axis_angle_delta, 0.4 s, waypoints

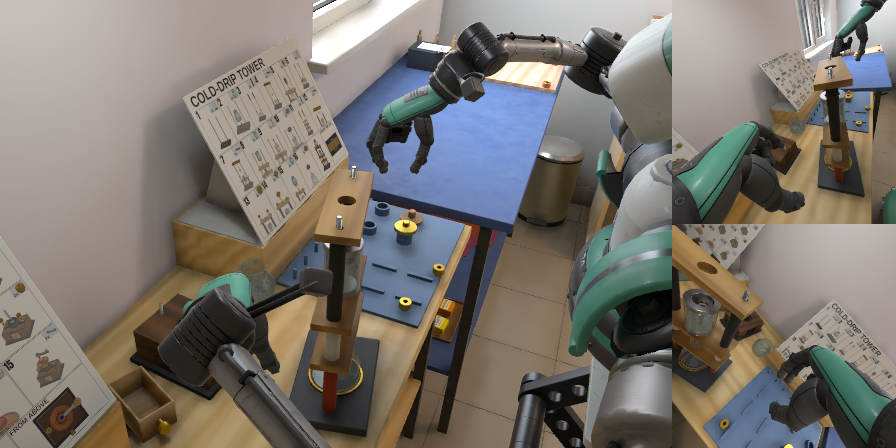R 425 -163 1098, 0 0 -100, 95 30 0, 35, tips 15 22 124, 24 72 126, 6 72 125, -10 40 66, -22 39 59. L 458 246 1055, -11 -40 -91, -72 66 -20, 48, tips 15 -3 125, 15 -90 125, 6 -44 75, -10 -40 66, -21 -39 60. Base. Camera 186 704 1565, 31 -78 -55, -92 -40 4

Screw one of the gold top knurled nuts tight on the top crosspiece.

right position: -0.2 -11.4 -9.7; rotation: -0.09 -0.17 0.98 2.3; gripper: 3.6; thumb: 0.0 -0.1 0.0; index: 0.0 0.0 0.0; middle: 0.0 0.0 0.0; ring: 0.0 0.0 -0.1; little: 0.0 0.0 0.0
left position: -2.1 -3.2 -2.8; rotation: -0.52 0.31 0.80 25.5; gripper: 4.9; thumb: 0.0 0.0 0.0; index: 0.0 0.0 0.0; middle: 0.1 0.0 0.0; ring: 0.0 0.0 0.0; little: 0.0 0.0 0.0
base: 0.0 0.0 0.0
